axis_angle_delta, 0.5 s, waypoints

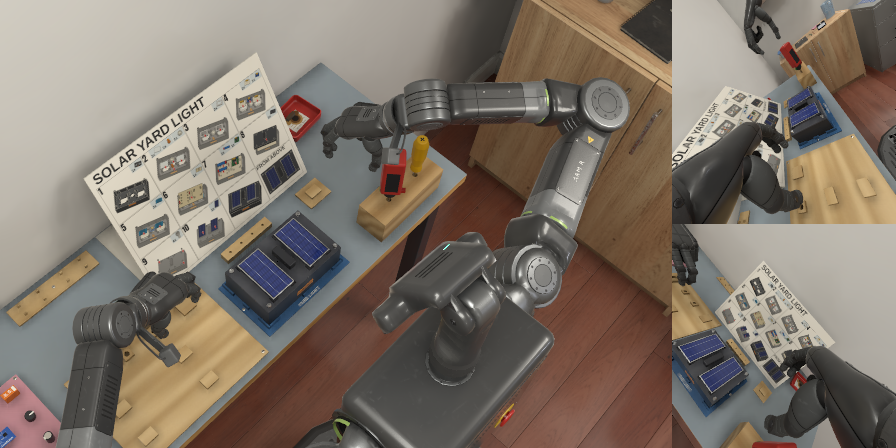R 396 -249 1097, 1 1 -100, 94 33 1, 66, tips 15 6 124, 24 88 126, 6 88 125, -10 40 66, -21 39 60. L 432 149 986, 3 -14 -99, -20 97 -14, 64, tips 15 -8 124, 24 -86 125, 6 -86 125, -10 -40 66, -22 -39 60. Base. Camera -116 462 2347, 30 -41 -86, -73 -68 6

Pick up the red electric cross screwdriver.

right position: -2.9 -9.0 0.3; rotation: -0.02 0.02 1.00 19.9; gripper: 6.7; thumb: 0.0 0.0 0.0; index: 0.0 0.0 0.0; middle: 0.0 0.0 0.0; ring: 0.0 0.1 0.0; little: 0.0 0.0 0.0
left position: 0.0 0.0 0.0; rotation: 0.45 0.67 -0.60 0.6; thumb: 0.0 0.0 0.0; index: 0.0 0.0 0.0; middle: 0.0 0.0 0.0; ring: 0.0 0.0 0.0; little: 0.0 0.0 0.0
base: 0.0 0.0 0.1
